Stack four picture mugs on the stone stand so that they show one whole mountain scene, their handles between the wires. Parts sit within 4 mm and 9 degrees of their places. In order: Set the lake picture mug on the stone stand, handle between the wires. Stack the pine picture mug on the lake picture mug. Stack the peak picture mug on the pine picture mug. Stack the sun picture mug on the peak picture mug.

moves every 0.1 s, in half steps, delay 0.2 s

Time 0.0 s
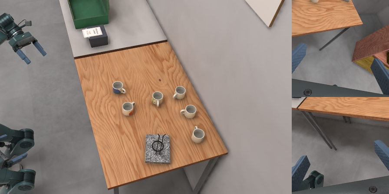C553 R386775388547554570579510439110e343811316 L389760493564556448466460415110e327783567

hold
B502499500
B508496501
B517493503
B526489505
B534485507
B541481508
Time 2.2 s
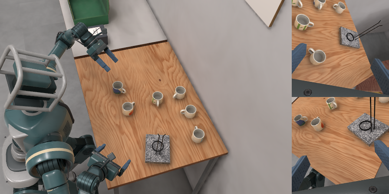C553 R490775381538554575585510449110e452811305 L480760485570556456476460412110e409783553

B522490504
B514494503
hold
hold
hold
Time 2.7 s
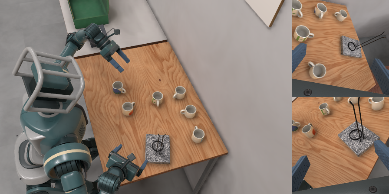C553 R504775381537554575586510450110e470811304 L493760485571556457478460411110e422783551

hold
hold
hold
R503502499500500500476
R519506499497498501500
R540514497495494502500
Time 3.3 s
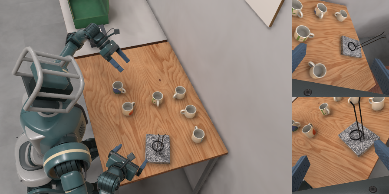C553 R504775381537554575586510450109e470811304 L492760486571556457477460411110e422783551

R566526495492490502500
R585536493489488503500
R596546494487488502500
R598550498488488501500
R595556505490488502500
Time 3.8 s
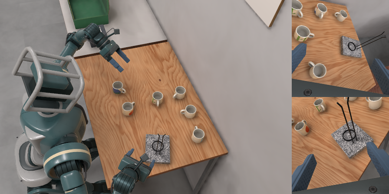C553 R519781380530560574590509456086e472805302 L493760486571556457478460411110e422783551

R590560509490490502500
R586562517491492500500e544486519
R584562525491492500500e564522546
R585556541491490500500e579540569
R585548552489490499500
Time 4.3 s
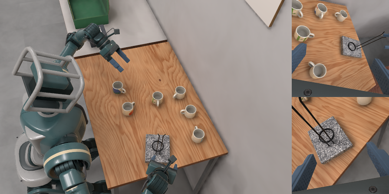C553 R540795381523567571593507464086e478797302 L492760486571556457478460411110e422783551

R583538565487488500500
R581532573487488500500
R580522579488488498500
R577518582488488498500
R572516586488488498500
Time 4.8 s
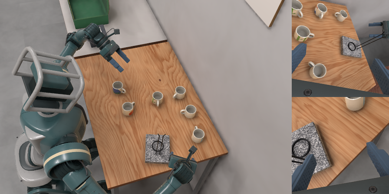C553 R562807395515573566596504473086e499804323 L493760486571556457478460411110e422783551

R567518590488488498500
R561518594490490497500
R552518589492492498500
R540516574494494499500
R527514555495496497500
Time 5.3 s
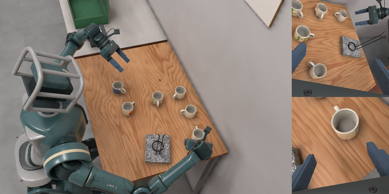C553 R580813416509580559599501484086e514797351 L493760486571556457478460411110e422783551

R513508532
R504502514
hold
hold
hold
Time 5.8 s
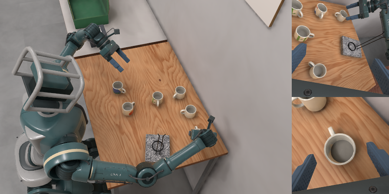C553 R587816428508582557599500487086e517791365 L493760485571556457477460411110e422783551

hold
R500514504
R502528510
R501538514
R500538516
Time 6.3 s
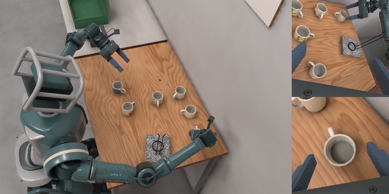C553 R586818429508582557599500486086e517792365 L492760486571556457477460411110e422783551

R500534513
R502524510500500500461
R502516505
R500510504
hold
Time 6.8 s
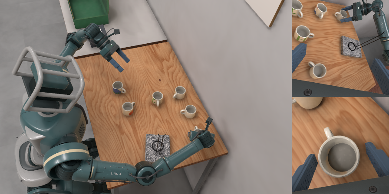C553 R587826432508582557599500487073e516795368 L493760486571556457478460411110e422783551

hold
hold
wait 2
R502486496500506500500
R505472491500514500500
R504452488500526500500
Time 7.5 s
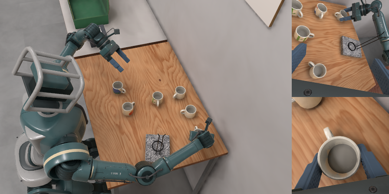C553 R587827433508582557599500487057e516795368 L493760486571556457478460411110e422783551

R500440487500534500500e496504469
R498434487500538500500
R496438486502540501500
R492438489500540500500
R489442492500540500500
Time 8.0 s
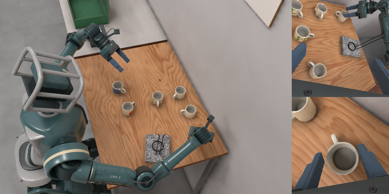C553 R587813429523582553592500460055e516795361 L493760486571556457477460411110e422783551

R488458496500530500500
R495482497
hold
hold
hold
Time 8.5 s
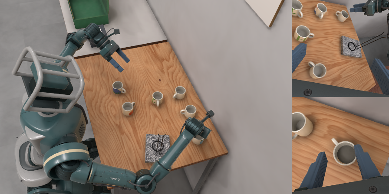C553 R585803428535582546580500439047e516793358 L492760486571556457477460411110e422783551

R500506496500496500539
R500512491500490500500
R502524488500482500500
R502530488500476500500
R500538491500474500500
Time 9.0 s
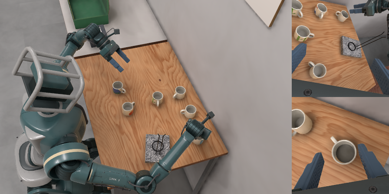C553 R585805426532582548584500445067e516794357 L492760486571556457477460411110e422783551

R500538496500476500500
R502532501500480500500
R501520503500486500500
R499510502
R500504500500498500500
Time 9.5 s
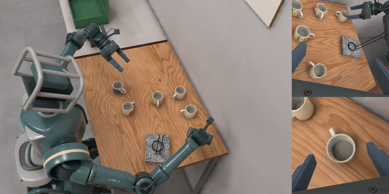C553 R586813425522582553592500461086e515796357 L493760486571556457478460411110e422783551

hold
hold
R502514505
R505530512
R507546517
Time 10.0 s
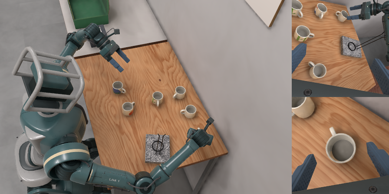C553 R586814426522582553593500463086e515796357 L492760486571556457478460411110e422783551

R508548520
R506540514
R503530511500500500461
R502518508
R502512505
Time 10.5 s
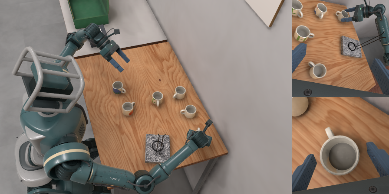C553 R587824429521582553593500463084e515799360 L493760486571556457478460411110e422783551

hold
hold
hold
R501482494500508500500
R502460488500516500500
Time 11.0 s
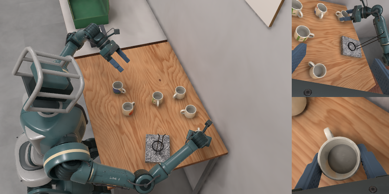C553 R587827430521582553593500463057e515800361 L493760486571556457478460411110e422783551

R503432481500526500500
R501414478500532500500
R497406476500536500500
R492408477500538500500e506472489
R485416481500540500500
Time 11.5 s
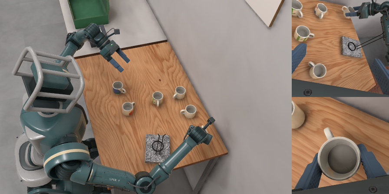C553 R588812426531582548584500445057e515796357 L493760486571556457477460411110e422783551

R481426485500540500500
R479436489500538500500
R478446490500538500500
R477456492500540500500
R477462497500540500500
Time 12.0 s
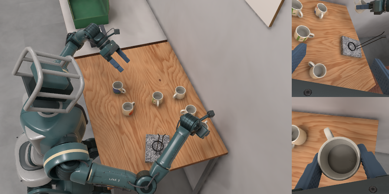C553 R583791421547582532557500418057e517788356 L493760486571556457478460411110e422783551

R478470499500538500500
R478472499500538500500
R479478498500540500500e505472516
R479478500500540500500e504458509
R480482499500538500500e504452509
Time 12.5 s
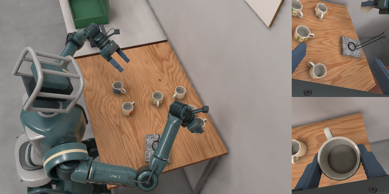C553 R577784421555582516528500404057e518785359 L493760486571556457478460411110e422783551

R480482499500538500500e500450509
R482484500500538500500e500446509
R482486500500540500500e498448512
R482488500500540500500e497450519
R482490500500538500500e495450522
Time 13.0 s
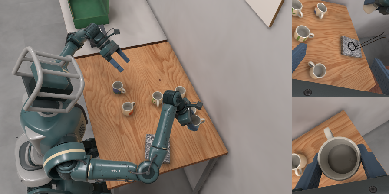C553 R572779421557582494489500401057e518770362 L493760486571556457477460411110e422783551

R481490501500538500500e493454521
R482490500500540500500e491454525
R481492501500538500500e490454527
R481494501500538500500e488456527
R481498501500538500500e488462530
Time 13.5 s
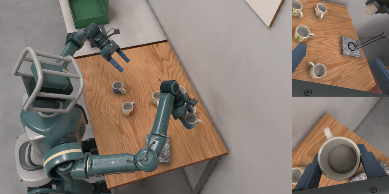C553 R567777421551582474456500410057e516758368 L493760486571556457478460411110e422783551

R479500500500540500500e488464532
R478500502500540500500e486466531
R478502502500538500500e483466532
R478506502500538500500e482466534
R476508503500538500500e482468534
